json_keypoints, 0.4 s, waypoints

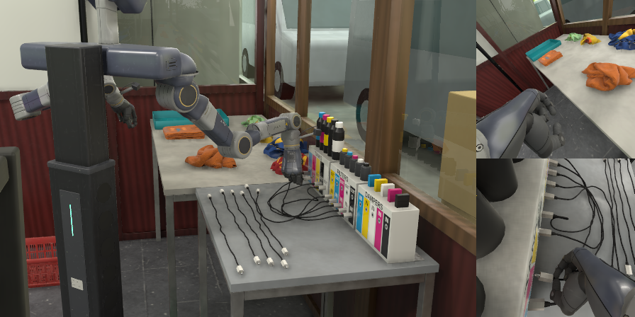R 604 -405 31, 52 -3 -85, -83 -23 -50, 0, tips 15 38 106, 19 52 108, 7 45 64, -10 43 57, -22 42 51. L 451 267 195, 11 -23 -97, -91 -42 0, 7, tips 18 -31 106, 18 -63 108, 7 -44 74, -10 -40 66, -21 -40 59. Base. Camera -1259 -1146 692, 84 46 -28, 48 -88 0
{"right": {"points": [541.4, -400.7, 132.9, 612.3, -402.3, 35.6, 595.6, -406.9, 25.6], "thumb": [14.5, 37.8, 106.4], "index": [19.0, 51.8, 108.3], "middle": [6.8, 45.1, 63.9], "ring": [-9.7, 43.1, 56.7], "little": [-21.5, 41.7, 51.4]}, "left": {"points": [438.1, 294.6, 310.5, 439.0, 260.9, 194.6, 463.7, 272.3, 194.6], "thumb": [17.7, -31.3, 106.1], "index": [17.8, -63.3, 107.7], "middle": [6.7, -43.8, 74.0], "ring": [-10.2, -40.0, 66.1], "little": [-21.0, -39.5, 59.1]}, "base": [0.0, 0.0, 0.000]}

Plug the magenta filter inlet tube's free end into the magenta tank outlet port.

{"right": {"points": [546.1, -406.1, 134.0, 617.0, -407.8, 36.7, 600.4, -412.5, 26.7], "thumb": [19.5, 50.9, 98.5], "index": [22.1, 39.0, 99.4], "middle": [6.8, 45.1, 63.8], "ring": [-9.8, 43.2, 56.5], "little": [-21.2, 41.8, 51.3]}, "left": {"points": [437.1, 295.0, 310.6, 438.4, 261.2, 194.6, 463.6, 272.9, 194.8], "thumb": [17.6, -30.8, 106.0], "index": [18.2, -63.5, 108.3], "middle": [6.6, -43.5, 73.2], "ring": [-10.2, -40.0, 66.0], "little": [-21.5, -39.6, 58.6]}, "base": [0.3, -0.2, -0.001]}
